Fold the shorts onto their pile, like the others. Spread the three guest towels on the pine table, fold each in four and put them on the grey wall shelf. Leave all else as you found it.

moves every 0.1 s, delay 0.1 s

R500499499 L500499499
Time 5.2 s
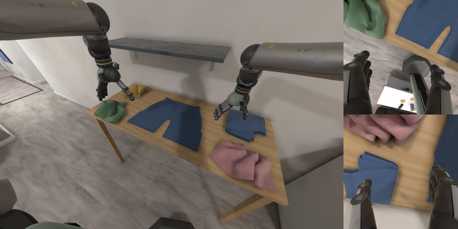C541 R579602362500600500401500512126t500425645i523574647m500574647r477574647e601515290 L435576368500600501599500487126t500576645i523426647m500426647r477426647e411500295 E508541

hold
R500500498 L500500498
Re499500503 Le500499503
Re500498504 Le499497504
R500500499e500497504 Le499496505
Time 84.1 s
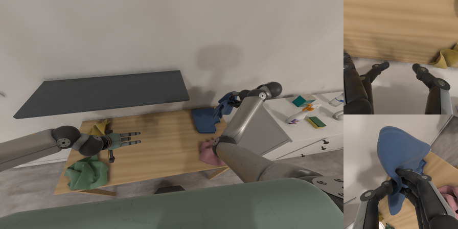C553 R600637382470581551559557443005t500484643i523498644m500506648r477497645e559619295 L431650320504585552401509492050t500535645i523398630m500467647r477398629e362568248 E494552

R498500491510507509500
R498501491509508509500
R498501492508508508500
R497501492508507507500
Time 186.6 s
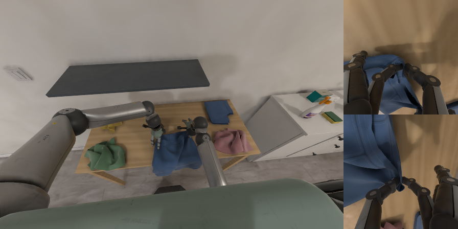C553 R530675348486593535490464593000t500490646i523578645m500506648r477587642e556638240 L483682342509599512532486594000t500516645i523423646m500499645r477413642e416584301 E494552

hold
hold
hold
hold
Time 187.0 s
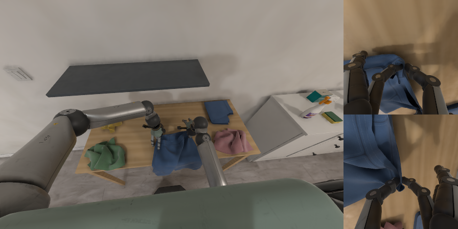C553 R530675348486593535490464593000t500490646i523578645m500506648r477587642e556638240 L483683342510599510531488594000t500516645i523423646m500499645r477413642e416584301 E494552

L500500499t500476488i500499499m500531477r500497498
Lt500486493i500491495m500516488r500493495
Lt500501499i500484491m500491499r500487490
Lt500511500i500482490m500477501r500488491
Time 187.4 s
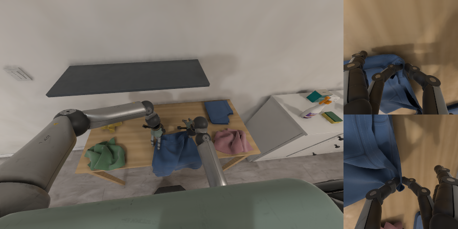C553 R530675348486593535490464593000t500490646i523578645m500506648r477587642e556638240 L483683342510599510531488594000t500516645i523422645m500499645r477413641e416584301 E494552

Lt500513501i500486491m500475502
Lt500512501i500489491m500479502
Lt500506501i500495495m500491501r500496496
Lt500502500i500493494m500498500r500496496
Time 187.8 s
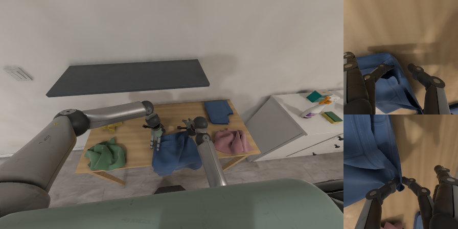C553 R530675348486593535490464593000t500490646i523578645m500506648r477587642e556638240 L483683342510599510531488594032t500525644i523403634m500476646r477401633e416584301 E494552

Li500493494
Li500496496m500501500
Li500498498
hold
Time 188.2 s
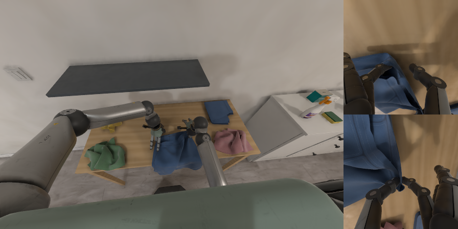C553 R530675348486593535490464593000t500490646i523578645m500506648r477587642e556638240 L483683342510599510531488594036t500527645i523398630m500474646r477401633e416584301 E494552

hold
hold
hold
hold
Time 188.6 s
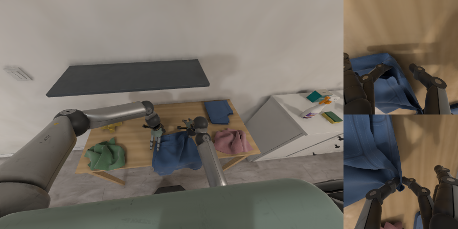C553 R530675348486593535490464593000t500490646i523578645m500506648r477587642e556638240 L483683342510599510531488594035t500527645i523397629m500475646r477401633e416584301 E494552

hold
L499495499501498500500
L498489499502496499500
L496483500503494498500
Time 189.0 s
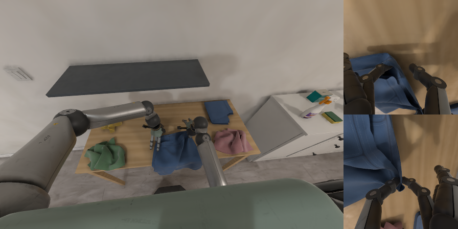C553 R530675348486593535490464593000t500490646i523578645m500506648r477587642e556638240 L483682342509599510530487595035t500527645i523397629m500475646r477401633e415584301 E494552

L494479500504493498500
L494476500505491498500
L493476499505489498500
L492478499505488497500
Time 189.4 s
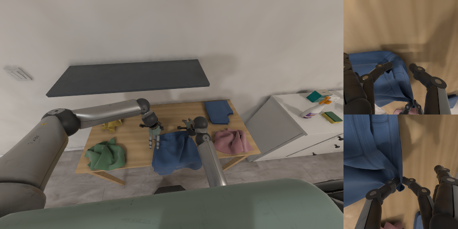C553 R530675348486593535490464593000t500490646i523578645m500506648r477587642e556638240 L481675342511598516521482596035t500527645i523397629m500474646r477401633e409581299 E494552

L492482498505489497500
L492487498504488497500
L492490498503486496500
L492491497502486496500
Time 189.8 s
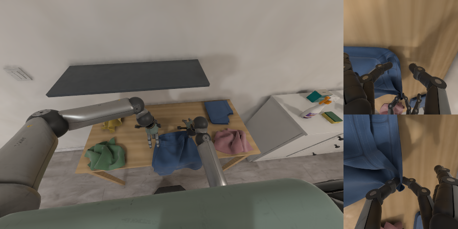C553 R530675348486593535490464593000t500490646i523578645m500506648r477587642e556638240 L477666342511596526500473596035t500527645i523397629m500474646r477401633e402579296 E494552

L491491497502486496500
L491492496502486495500
L491493496502486495500
L491493496502486496500
